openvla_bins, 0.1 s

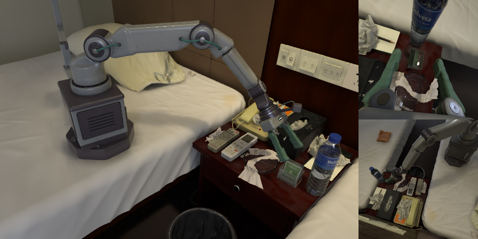R 347 96 860, 49 87 -1, -72 39 -58, 76. Camera 1181, 0 -83 -56

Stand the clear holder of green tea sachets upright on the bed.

128 128 128 128 128 128 194
